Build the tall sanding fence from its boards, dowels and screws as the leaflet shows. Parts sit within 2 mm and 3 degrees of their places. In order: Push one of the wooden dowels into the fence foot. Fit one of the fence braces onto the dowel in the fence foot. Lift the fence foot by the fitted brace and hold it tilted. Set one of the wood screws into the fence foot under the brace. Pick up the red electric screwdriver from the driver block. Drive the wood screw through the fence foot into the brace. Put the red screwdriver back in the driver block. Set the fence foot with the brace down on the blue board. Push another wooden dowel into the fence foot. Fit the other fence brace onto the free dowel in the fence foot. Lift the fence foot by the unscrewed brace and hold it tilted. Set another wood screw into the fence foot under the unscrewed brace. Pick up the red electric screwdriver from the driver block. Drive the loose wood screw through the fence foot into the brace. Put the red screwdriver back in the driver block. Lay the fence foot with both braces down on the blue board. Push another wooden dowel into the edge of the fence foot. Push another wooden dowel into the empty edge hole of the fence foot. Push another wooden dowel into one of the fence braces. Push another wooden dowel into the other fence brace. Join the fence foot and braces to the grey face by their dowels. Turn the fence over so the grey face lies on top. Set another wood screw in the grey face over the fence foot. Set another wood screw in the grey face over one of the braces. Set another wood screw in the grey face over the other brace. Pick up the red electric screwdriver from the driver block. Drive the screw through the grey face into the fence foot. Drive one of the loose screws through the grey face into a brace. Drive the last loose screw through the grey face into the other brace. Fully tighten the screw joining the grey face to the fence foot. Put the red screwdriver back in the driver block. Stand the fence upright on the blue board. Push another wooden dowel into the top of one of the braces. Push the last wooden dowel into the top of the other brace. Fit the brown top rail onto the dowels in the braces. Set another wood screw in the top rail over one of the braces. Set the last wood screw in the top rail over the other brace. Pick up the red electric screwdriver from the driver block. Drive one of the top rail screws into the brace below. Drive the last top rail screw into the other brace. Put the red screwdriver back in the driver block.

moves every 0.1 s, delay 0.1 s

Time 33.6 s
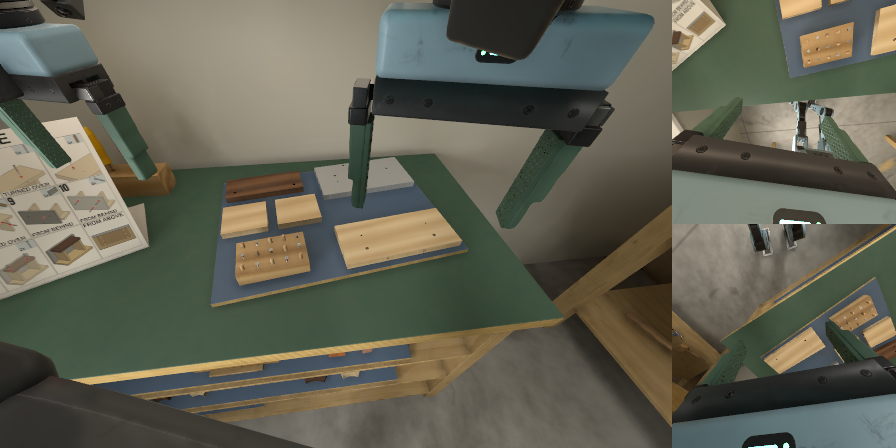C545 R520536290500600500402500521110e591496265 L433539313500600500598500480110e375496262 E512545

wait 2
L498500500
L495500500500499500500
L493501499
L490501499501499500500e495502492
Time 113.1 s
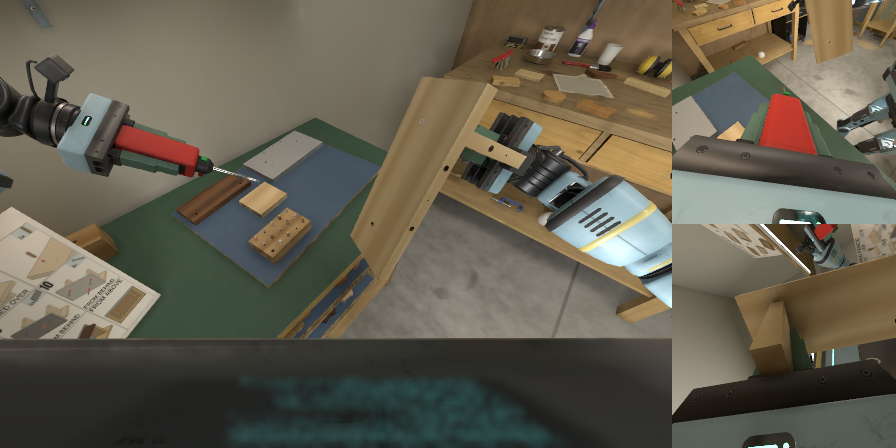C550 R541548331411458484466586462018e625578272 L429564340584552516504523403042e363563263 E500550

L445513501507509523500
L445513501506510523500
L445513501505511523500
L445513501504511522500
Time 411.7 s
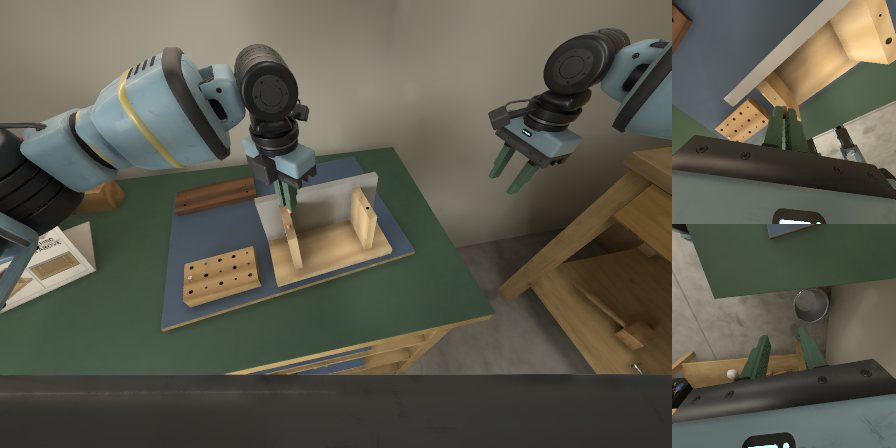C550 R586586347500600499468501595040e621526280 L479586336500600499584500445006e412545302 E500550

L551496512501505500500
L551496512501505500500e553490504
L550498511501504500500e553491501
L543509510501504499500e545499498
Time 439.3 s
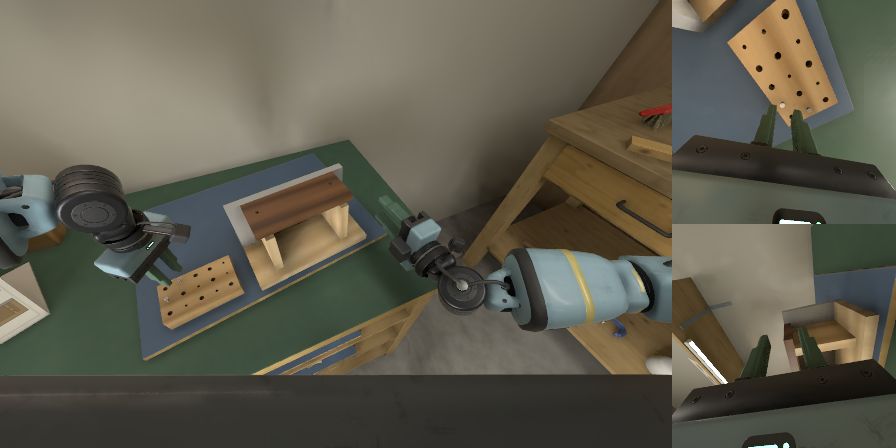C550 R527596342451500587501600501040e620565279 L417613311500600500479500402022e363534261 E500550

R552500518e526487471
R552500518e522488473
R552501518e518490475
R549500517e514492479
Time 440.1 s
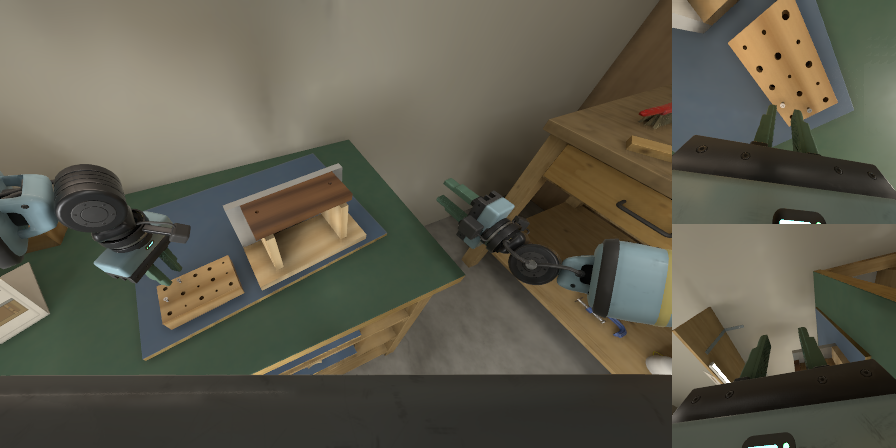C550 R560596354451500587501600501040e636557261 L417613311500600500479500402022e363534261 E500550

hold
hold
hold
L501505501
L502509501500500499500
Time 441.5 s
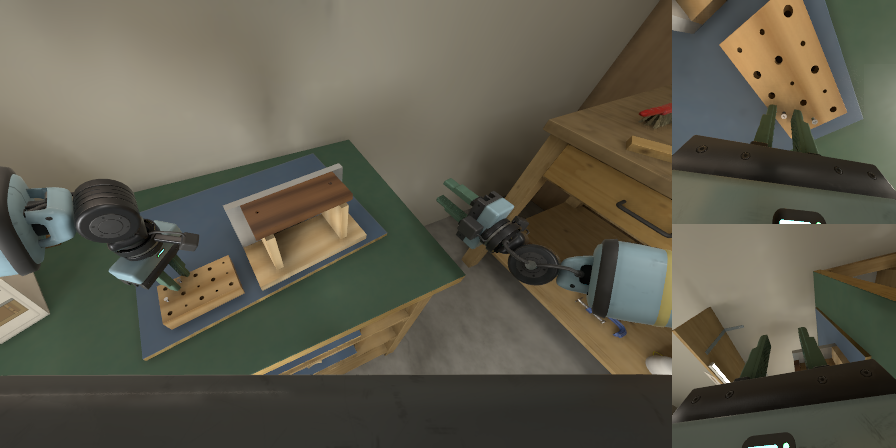C550 R560596354451500587501600501040e636557261 L417620311500600500479500402022e364536263 E500550

L500500500499500500497
hold
L500500500500500500497
hold
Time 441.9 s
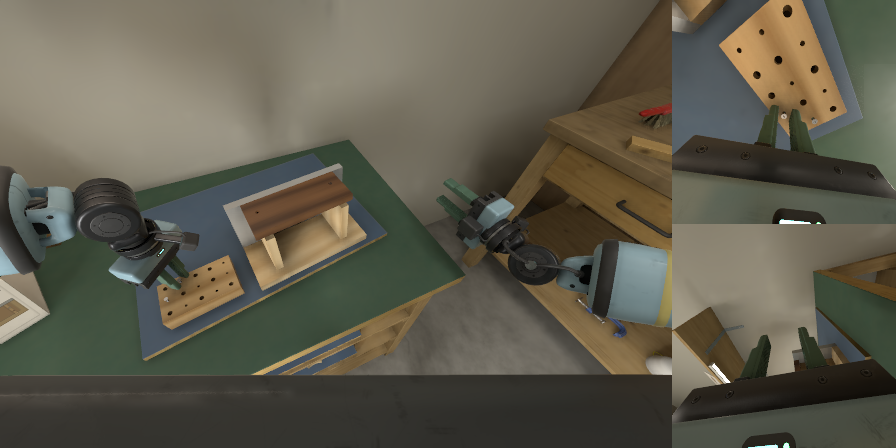C550 R560596354451500587501600501040e636557261 L417620311500600499479500402017e365536264 E500550

L500500500500500500497
hold
L500500500500500500497
hold
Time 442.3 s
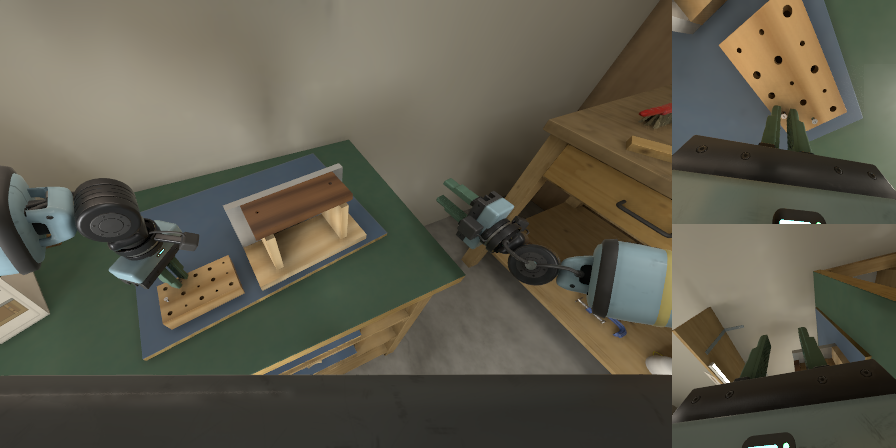C550 R560596354451500587501600501040e636557261 L417620311500600500479500402011e364536264 E500550

L500500500500500500497
hold
hold
hold
L500489500
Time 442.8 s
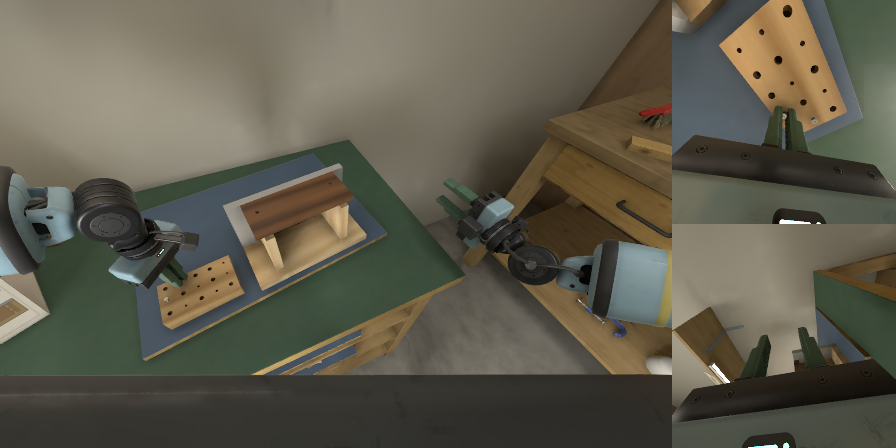C550 R560596354451500587501600501040e636557261 L417620311500600500479500402006e364536264 E500550

L500477500
L501467501500501500500
L505462503500503500500
L518463510500510500500
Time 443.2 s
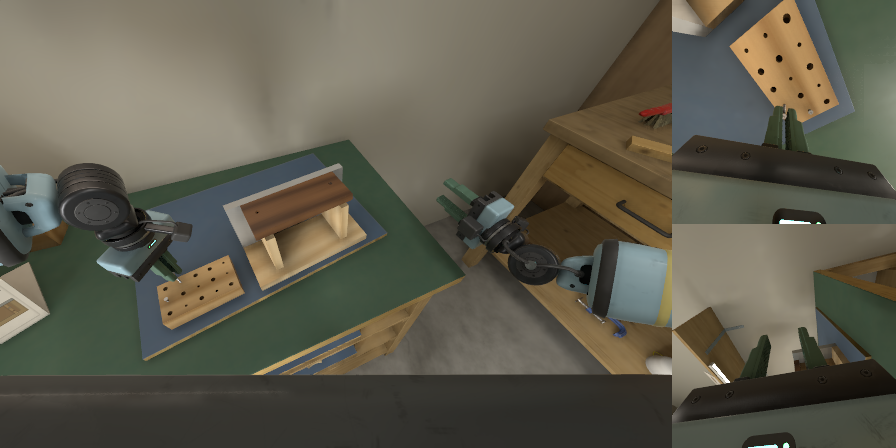C550 R560596354451500587501600501040e636557261 L417611312501600500478500402006e364534262 E500550

L532467517500518500500
L539470521500522501500
L540471522500523501500e529480533
L540472521500523500500e531479530
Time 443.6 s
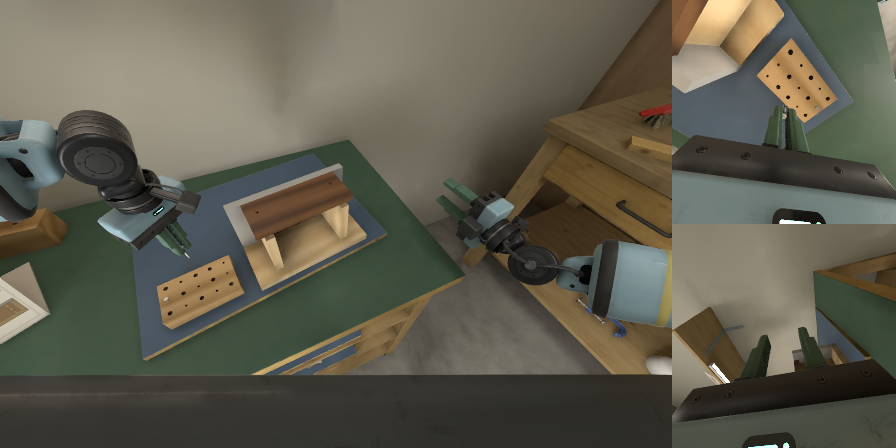C550 R560596354451500587501600501040e636557261 L429596318501600500456500410006e370528270 E500550

L540471521500523500500
L540471522500524500500
L539476521500523500500
L535488519500520500500
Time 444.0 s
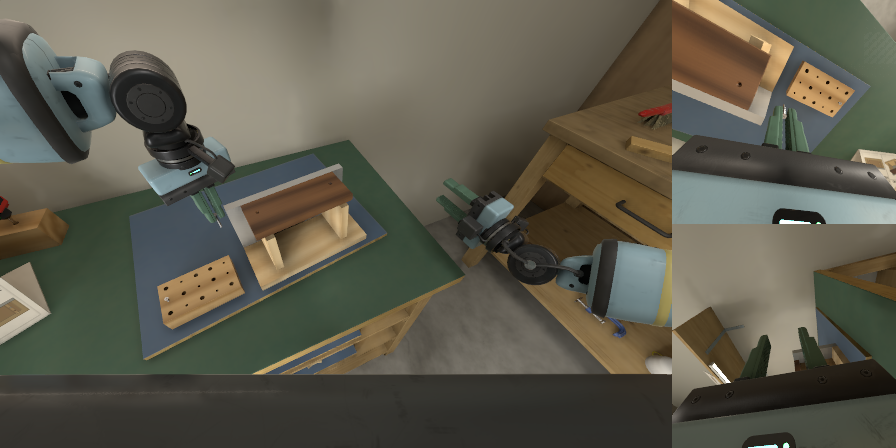C550 R560596354451500587501600501040e636557261 L447584327501600500427500431006e385520283 E500550

L528502515500516500500e525499517
L516507508501509500500
L505504503
hold
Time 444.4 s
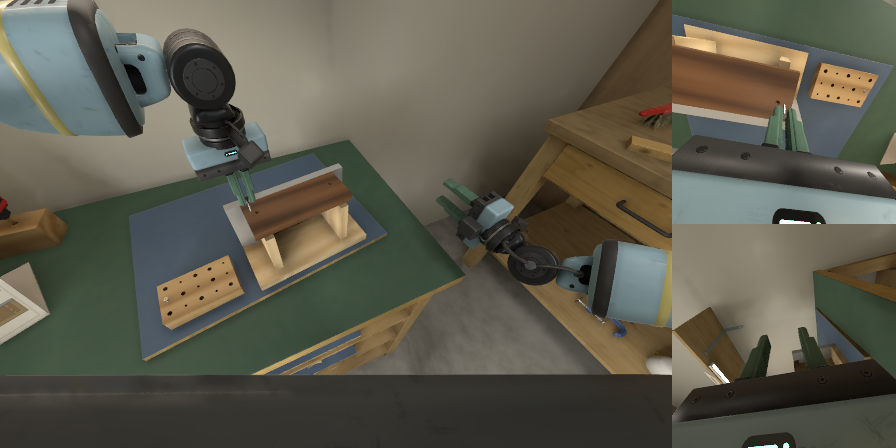C550 R560596354451500587501600500040e635557261 L458582333500600500413500450006e395519291 E500550

hold
hold
hold
hold
hold
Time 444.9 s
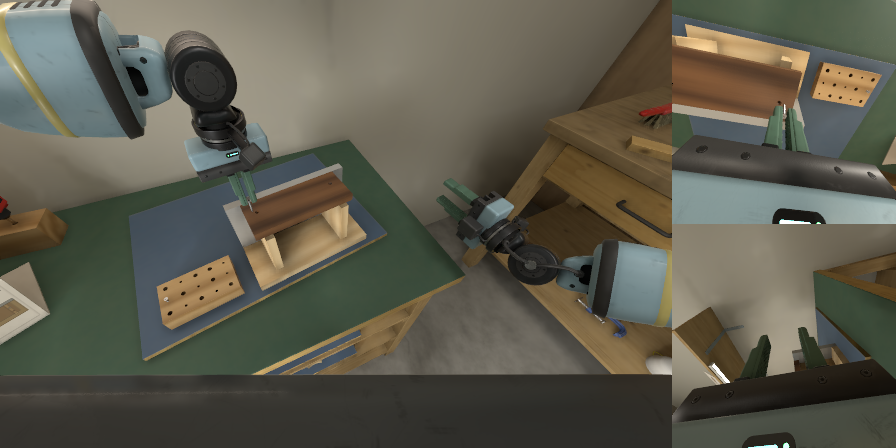C550 R560596354451500587501600501040e636557261 L459582334501600500413501450006e395519291 E500550

L503501502500498499500
L506502504500497498500
L505504504
L502505502500499500500
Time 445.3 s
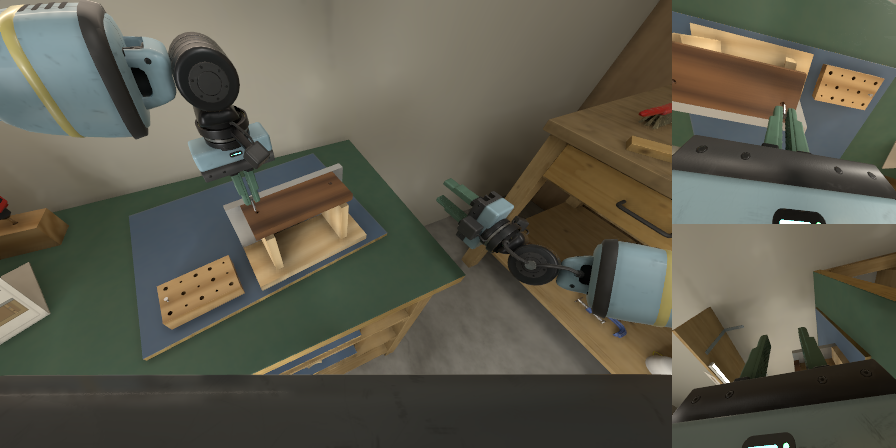C550 R560596354451500587501600501040e636557261 L460583335502600500415502448006e396519291 E500550

L500508500
L500510499
L500511499
L500511500
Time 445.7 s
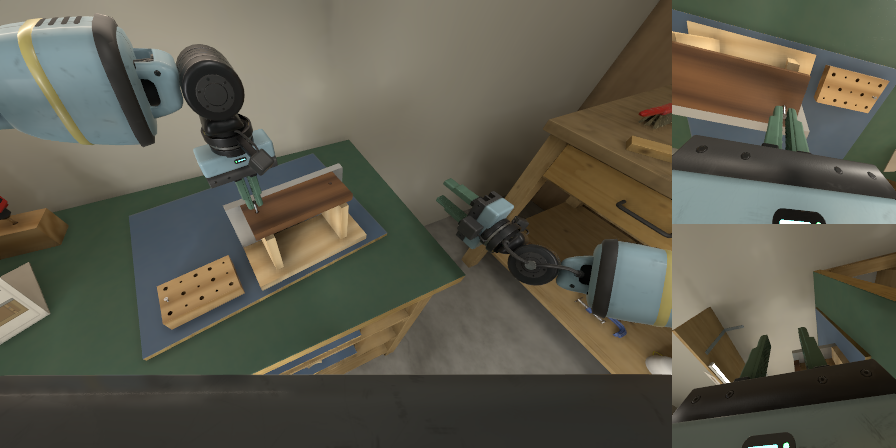C550 R560596354451500587501600501040e636557261 L460587335502600500415502447006e396521292 E500550

L500507500
hold
hold
L500501499
L500499499
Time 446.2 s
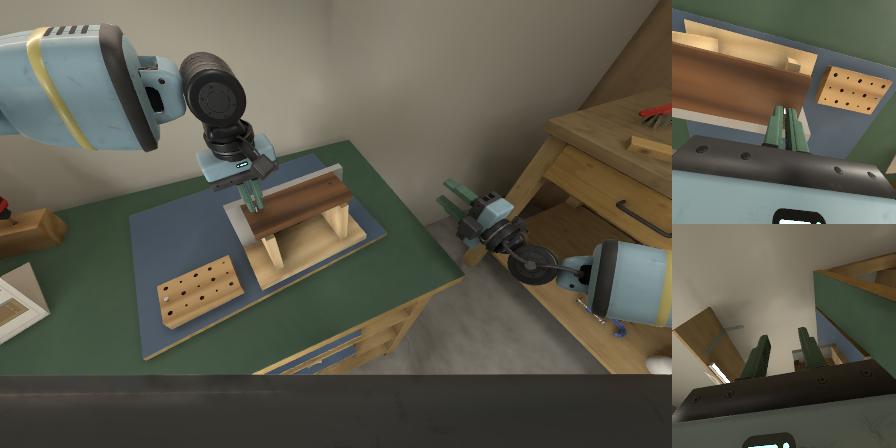C550 R560596354451500587501600501040e636557261 L460588335502600501415502447006e396522292 E500550

L500496499
L500493499
L500493499
L500496499
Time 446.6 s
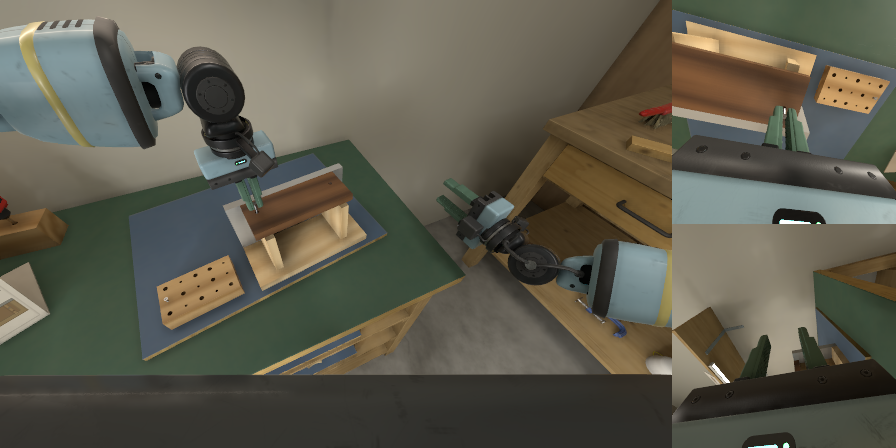C550 R560596354451500587501600501040e636557261 L460586335502600501415502447006e396522292 E500550

hold
hold
hold
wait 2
L500496501499500501500
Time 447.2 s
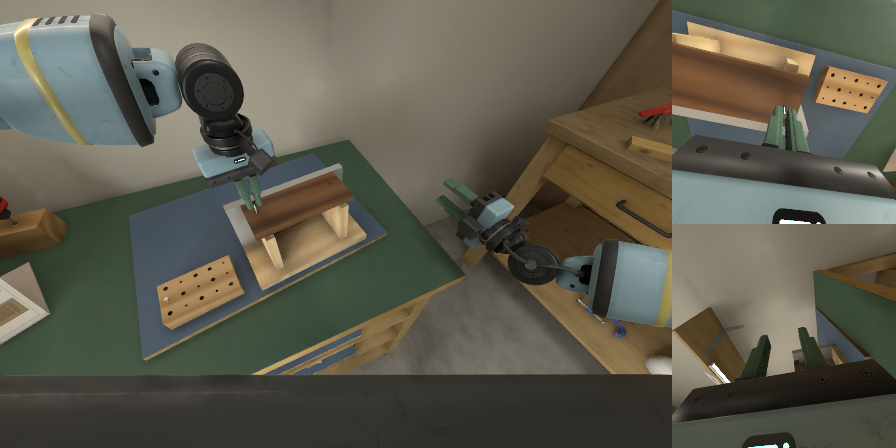C550 R560596354451500587501600501040e636557261 L460586334502600500415502447006e396521292 E500550

L499494502498500501500
L500500501e504496501
L500509500e502500501
L500512500500500501500
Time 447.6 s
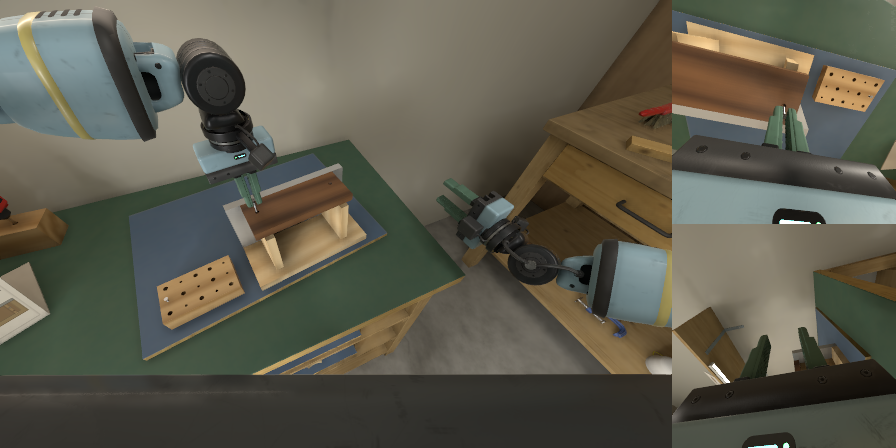C550 R560596354451500587501600501040e636557261 L460585335501600499415500447006e397520292 E500550

L500512500
L500508500
hold
hold
hold
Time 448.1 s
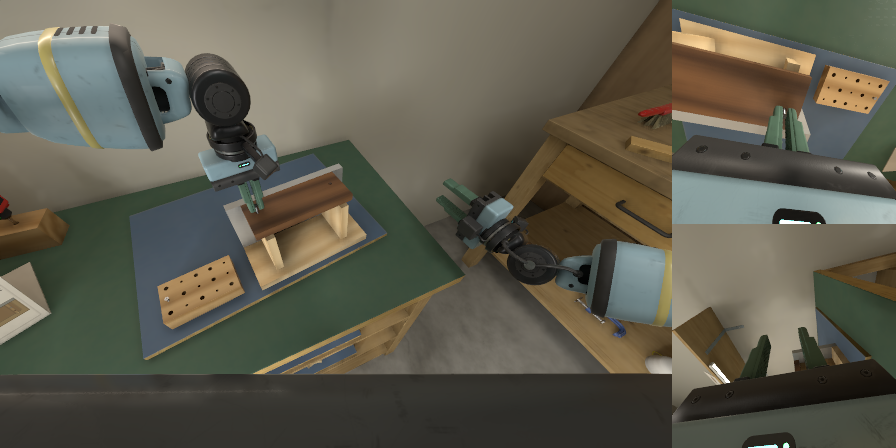C550 R560596354451500587501600501040e635557261 L460589335500600499415500447006e398522293 E500550

L500498500
L501494500
L501492500
hold
L500498500
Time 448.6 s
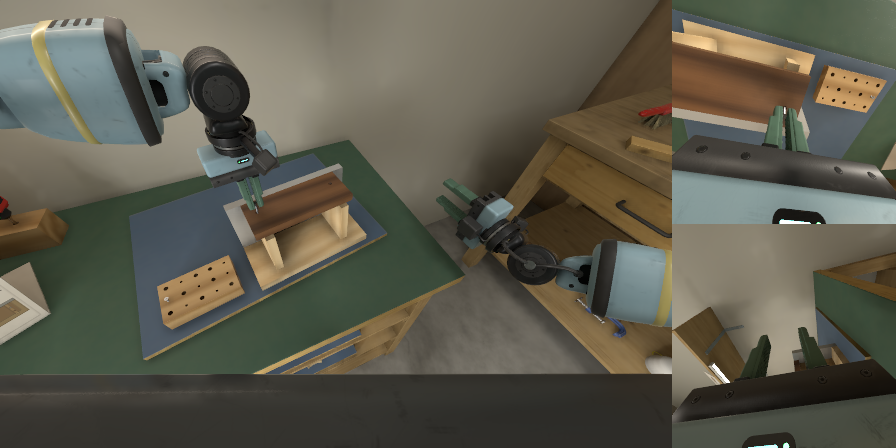C550 R560596354451500587501600501040e635557261 L460587335500600499415499447006e398521293 E500550

hold
hold
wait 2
L499496499501500499500
L499493499502500498500
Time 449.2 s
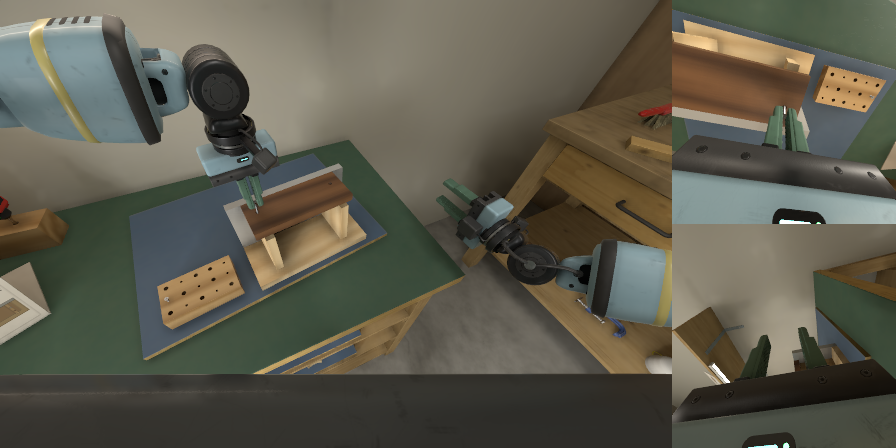C550 R560596354451500587501600501040e636557261 L460586335500600499415500447006e398521293 E500550

L499498500
L500507500
L501513500
L500512500
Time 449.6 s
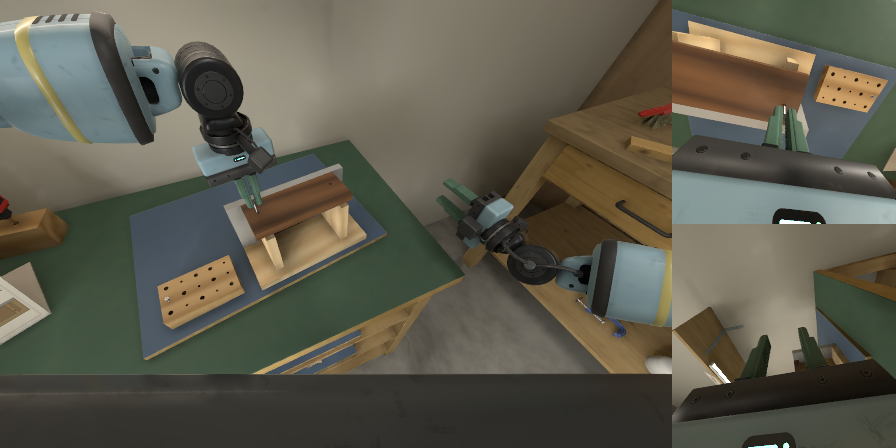C550 R560596354451500587501600501040e636557261 L460586335502600500415502447006e396521292 E500550

L500507500
L500504499
hold
hold
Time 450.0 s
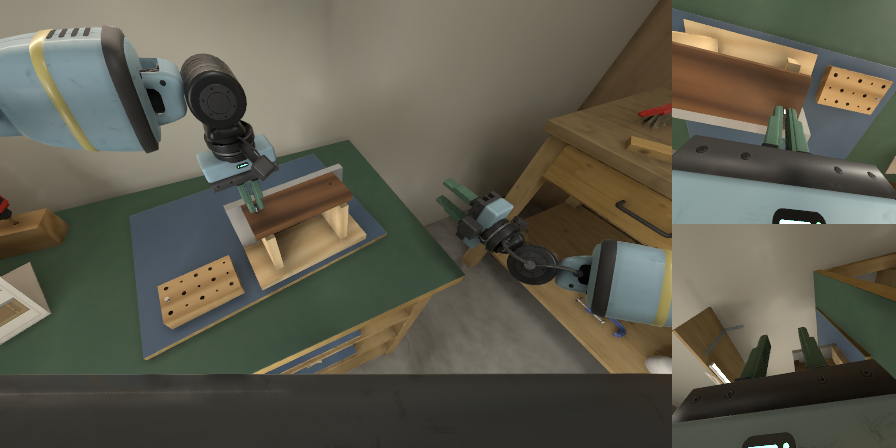C550 R560596354451500587501600501040e636557261 L460589335502600501415502447006e396523293 E500550

L500498499
L500494499500500500500
L500492499
hold
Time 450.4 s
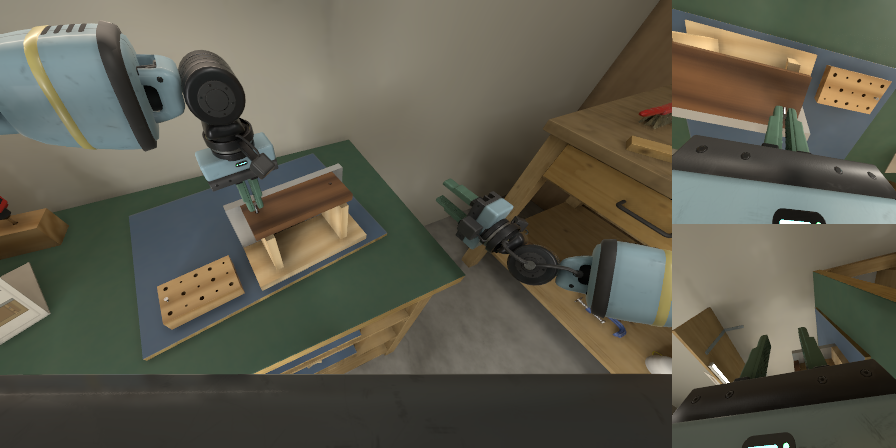C550 R560596354451500587501600501040e636557261 L460587335502600501415502447006e396522292 E500550

hold
L500499500
hold
hold
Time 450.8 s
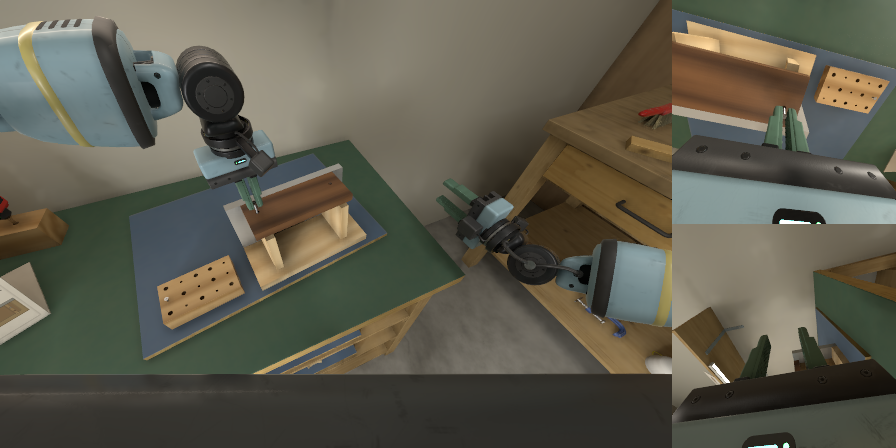C550 R560596354451500587501600501040e636557261 L460586335502600501415502447006e396522292 E500550

hold
L499502501499500500500
L499505502497500500500e503500502
L499507502
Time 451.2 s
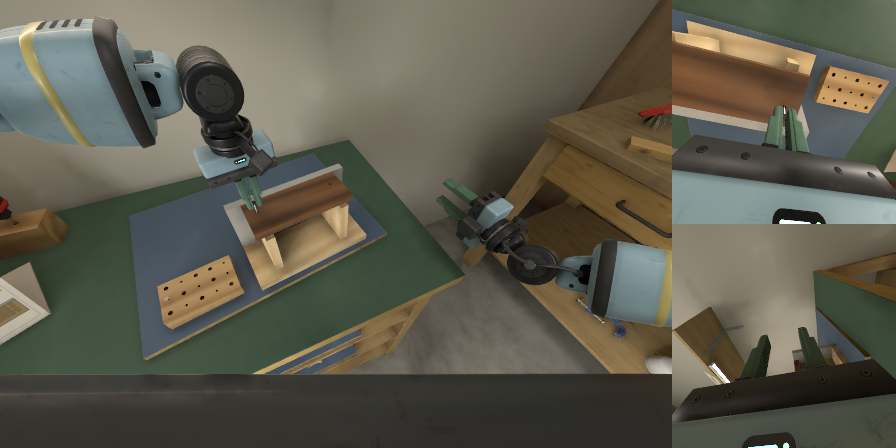C550 R560596354451500587501600501040e635557261 L460587335502600500415502447007e396522292 E500550

L500506501
L500503500
hold
hold
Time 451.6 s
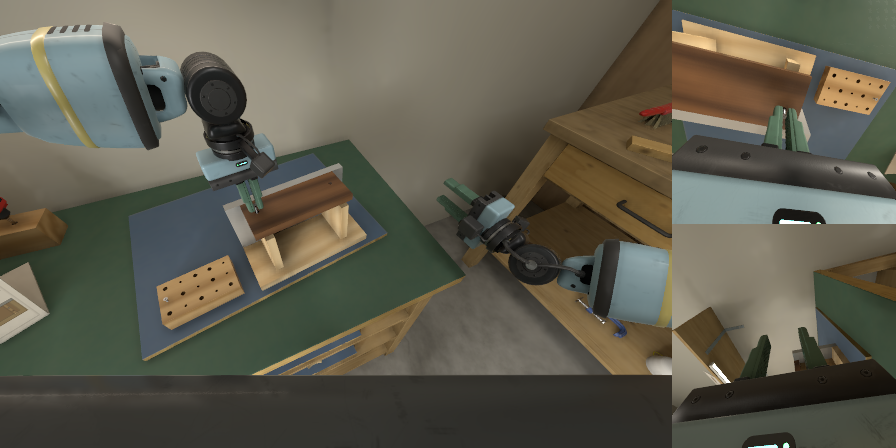C550 R560595354451500587501600501040e636557261 L460588335502600498415501447007e397522293 E500550

hold
L500500500500500500514
hold
hold
hold
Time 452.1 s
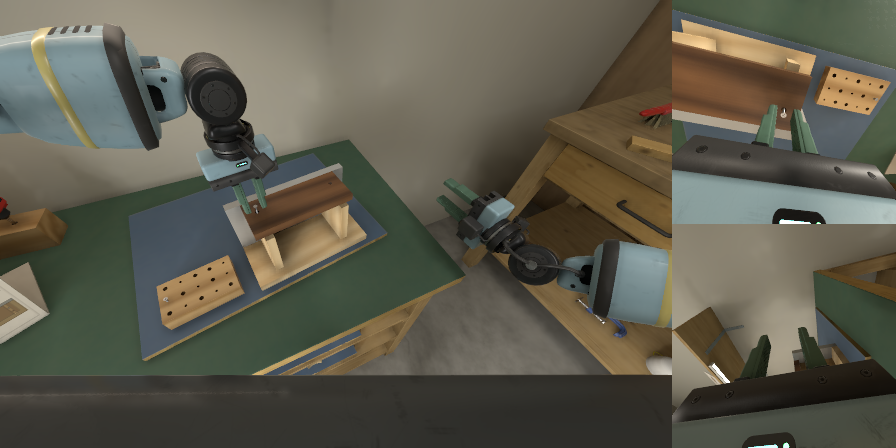C550 R560596354451500587501600501040e636557261 L460589335502600498415501447021e397522293 E500550

L497493498500497500500
L491480494500491500500
L482483487500482501500
L472503479500473501500e474496481
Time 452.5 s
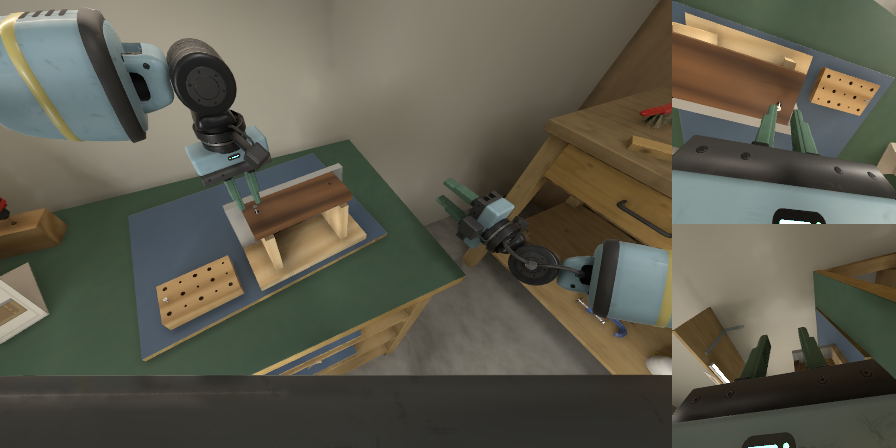C550 R560596354451500587501600501040e636557261 L457583333502600499421501439021e395520291 E500550

L466520475500467500500e468503477
L465523474500465500500
L465523473500464500500
L465523473500464500500
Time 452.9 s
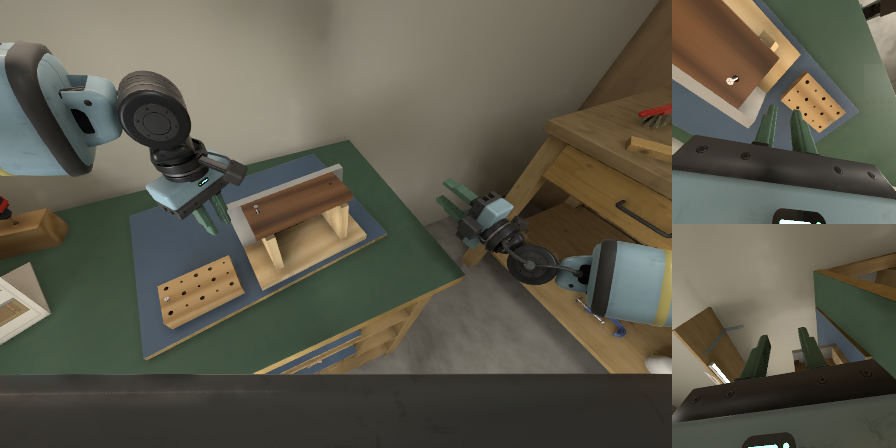C550 R560596354451500587501600501040e636557261 L443591323501600499459500409021e382521282 E500550

L465523473500465500500
L465523473500465500500e473511468
L466523473500464501500e475512467
L466522474500464500500
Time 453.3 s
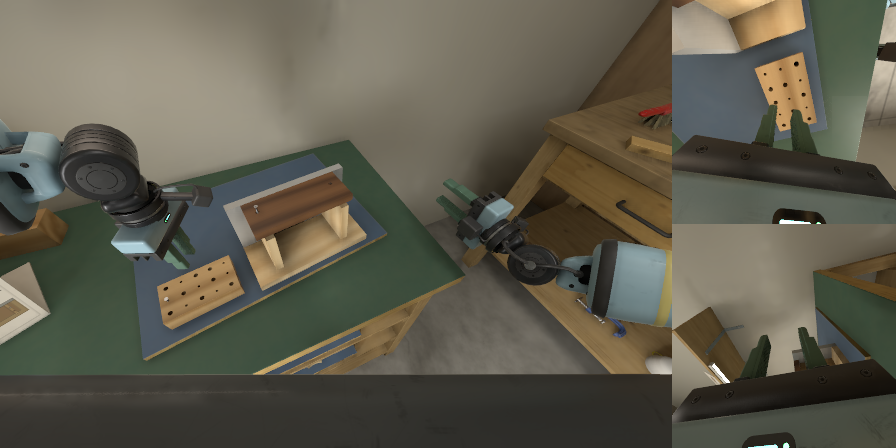C550 R560596354451500587501600500040e636557261 L428601311501600500511500401021e369527268 E500550

L469526477500469500500
L476534481499475500500e486524476
L485530488499484500500e492519486
L494516495500493500500
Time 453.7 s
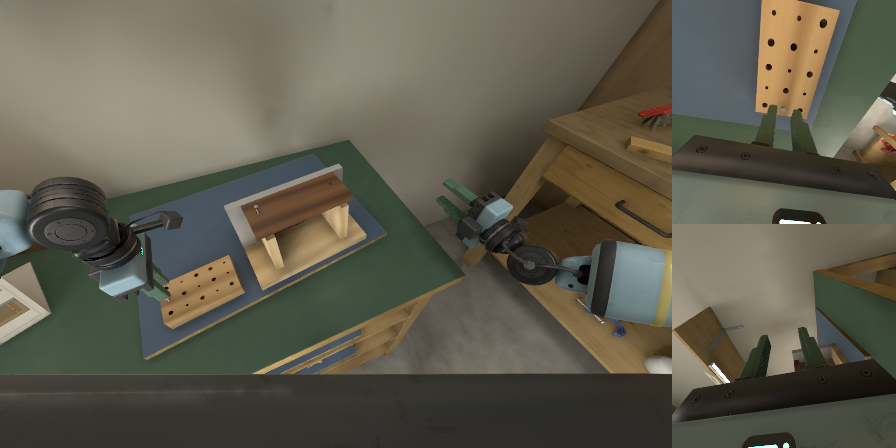C550 R560596354451500587501600501040e636557261 L416614302501600499552499414021e360536255 E500550

hold
hold
L500500500
hold
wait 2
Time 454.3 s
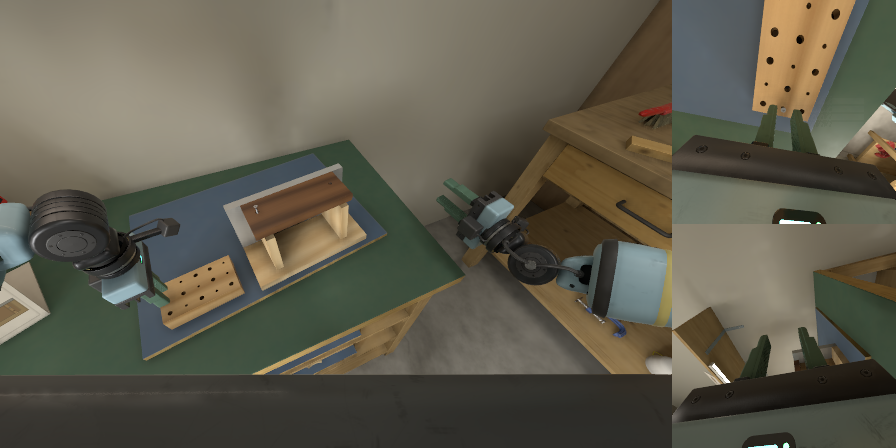C550 R560596354451500587501600501040e636557261 L415616301501600500554499416021e359538253 E500550

L499504501500500501500
L498508501
L498510500500501501500
L499509500
L500506500500500500500
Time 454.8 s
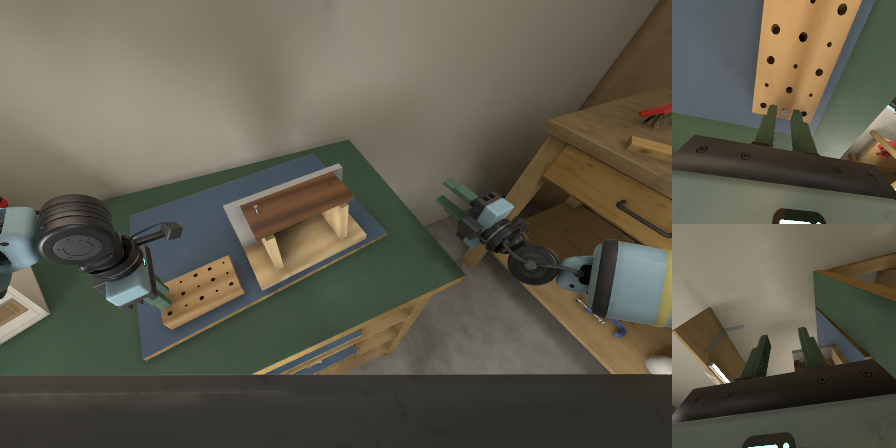C550 R560596354451500587501600501040e636557261 L414619301500600500554500416021e360539254 E500550

hold
hold
L500500500500500500497
hold
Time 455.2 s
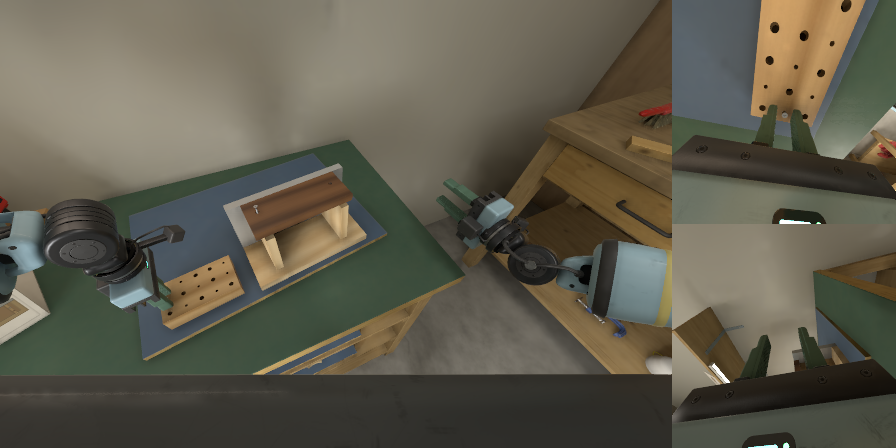C550 R560596354451500587501600501040e636557261 L414620301500600500554500416021e360539254 E500550

L500500500500500500497
hold
L500500500500500500497
hold
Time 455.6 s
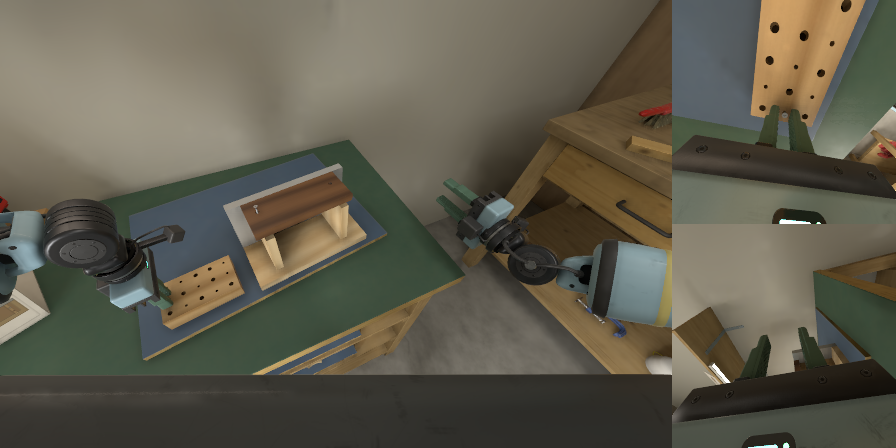C550 R560596354451500587501600501040e636557261 L414620301500600500554500416015e360539254 E500550

L500500500500500500497
hold
L500500500500500500497
hold
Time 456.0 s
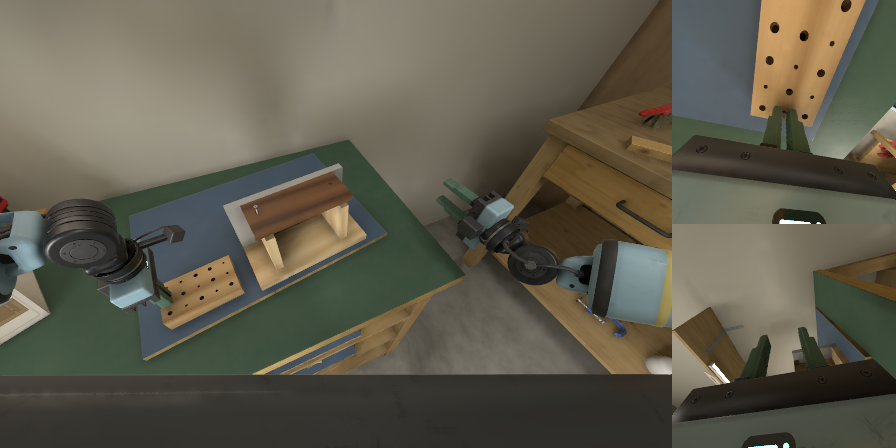C550 R560596354451500587501600501040e636557261 L414620301500600500554500416009e360539254 E500550

hold
hold
L500489501
L500477501
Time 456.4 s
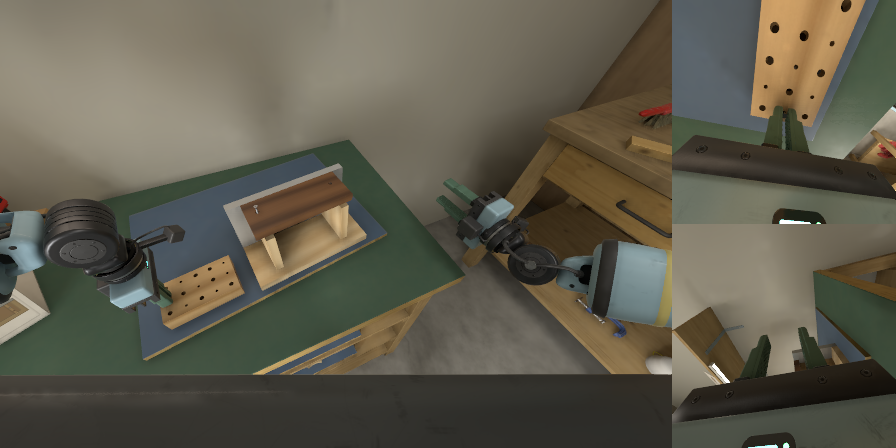C550 R560596354451500587501600501040e636557261 L414620301500600500554500416007e360539254 E500550

L502467500500501500500
L506462499500503500500
L519462499500510500500
L533465499499518500500e511479522
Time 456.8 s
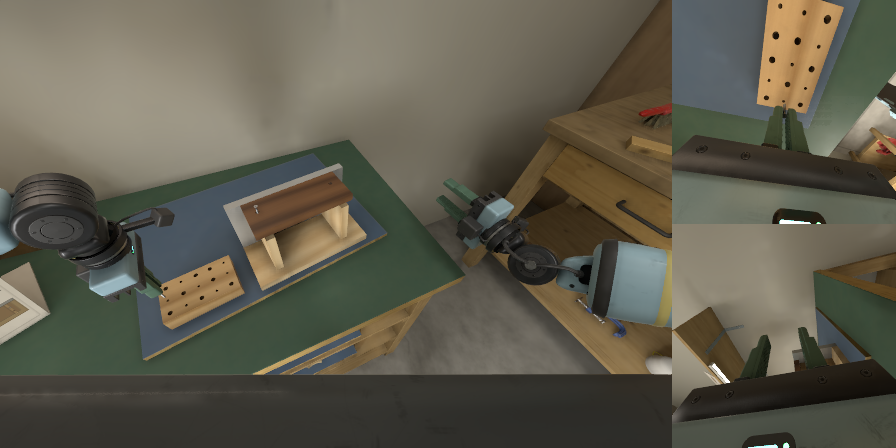C550 R560596354451500587501600501040e636557261 L415607301500600500552500415007e359537252 E500550

L541469502499523500500
L543471506500525500500
L544475512500525500500
L544479518499524500500
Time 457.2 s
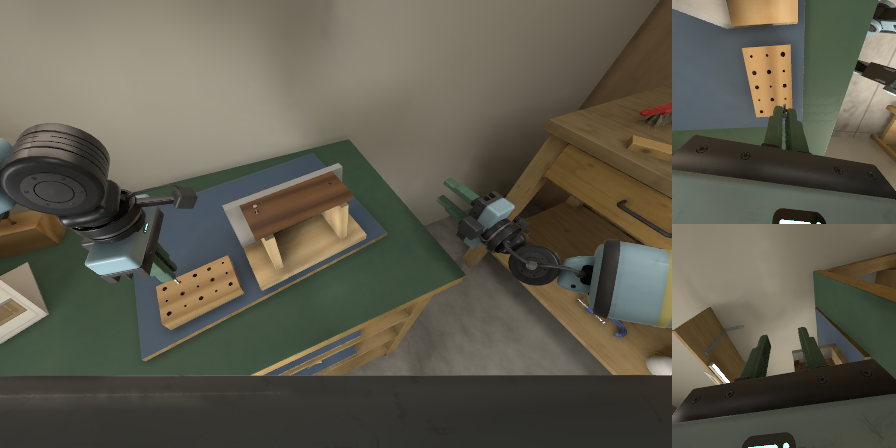C550 R560595354451500587501600501040e636557260 L432593302500600500523500403007e366527264 E500550

L544482523499524500500e537481538
L543483527500524500500e537484534
L542484529500523499500e538489531
L541486529500523499500e539494529
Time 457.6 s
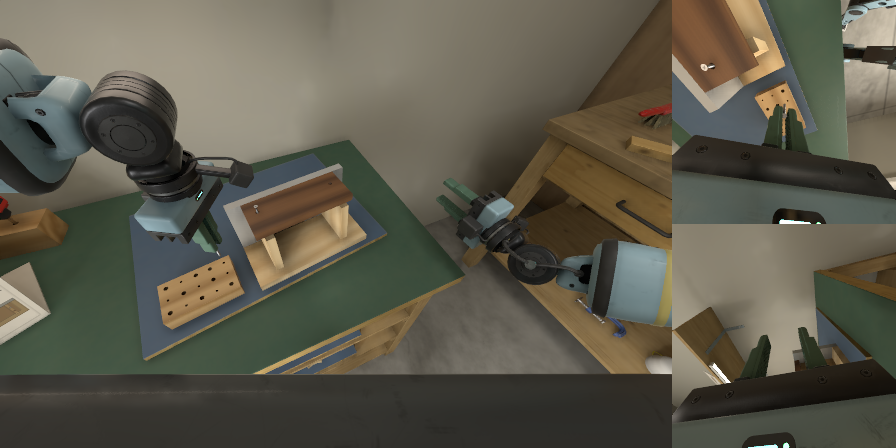C550 R560596354451500587501600501040e636557261 L451584312500600499486499401007e382519281 E500550

L541485531501523500500e541493526
L541488532500522500500e544496525
L540489534500522500500e544498522
L537492536501521500500e543501519
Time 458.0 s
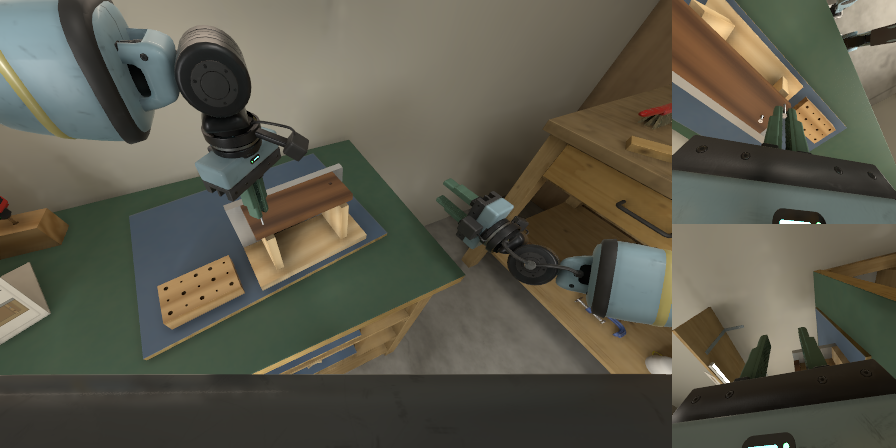C550 R560596354451500587501600501040e636557261 L469578325500600499454499411007e400517293 E500550

L535494539501520499500
L533495542501519499500
L532499543500518500500
L530502542501516500500
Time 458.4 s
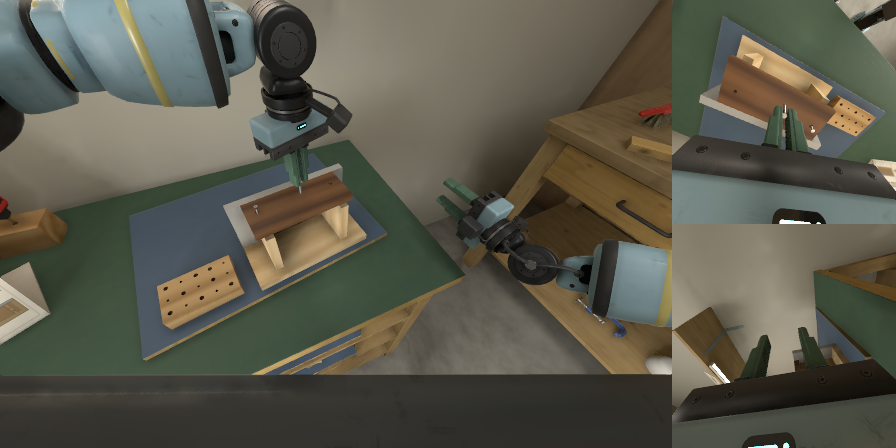C550 R560596354451500587501600501040e636557261 L484575342501600499429500430007e420519301 E500550

L525512537501514500500
L518521528501511500500
L509518516e521510502
L502508507
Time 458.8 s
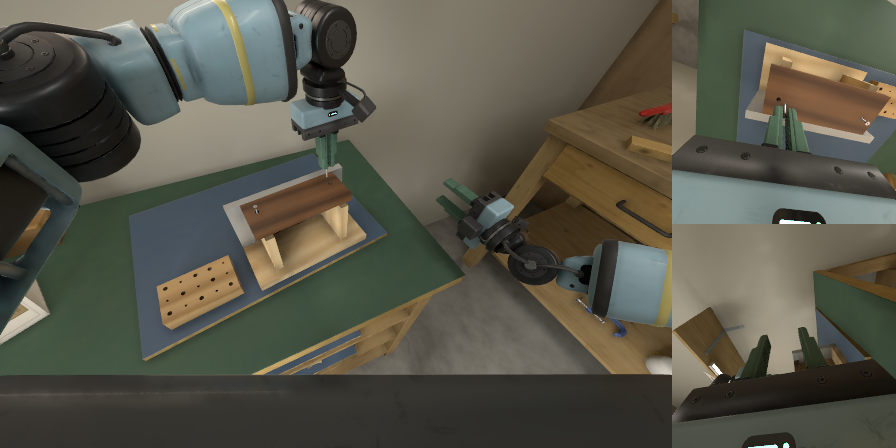C550 R560596354451500587501600500040e635557261 L495580357501600498416500446007e440527304 E500550

L499501502
L499501500501500500500
hold
hold
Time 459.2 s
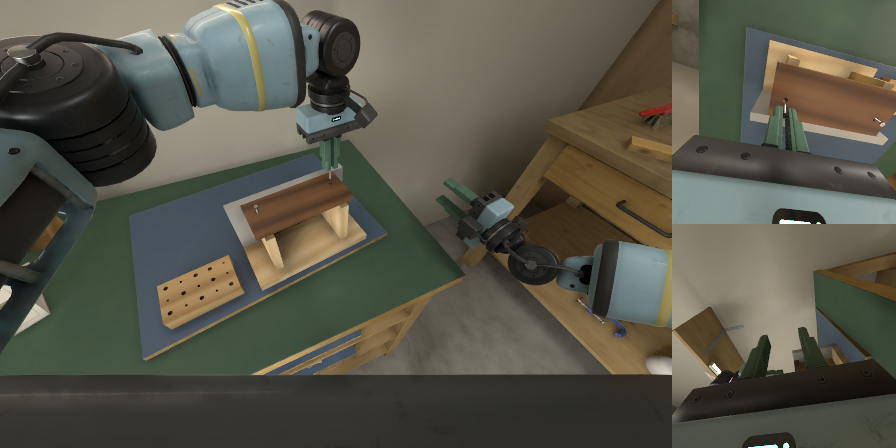C550 R560596354451500587501600501040e636557261 L496582358501600499415501447007e441527304 E500550

L500500500
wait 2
L500502499501500499500
L500504497501500498500
L500505497
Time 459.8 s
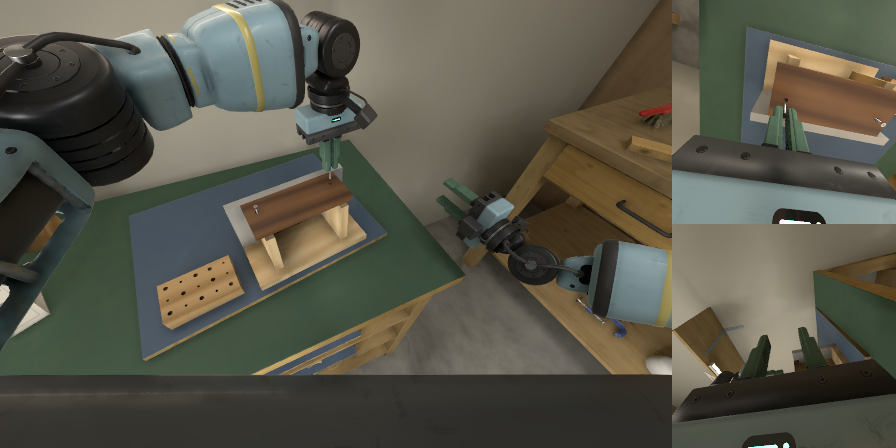C550 R560596354451500587501600501040e636557261 L496583358502600500415502447007e440527304 E500550

L500505499
L501508500
L500510500
L500512500
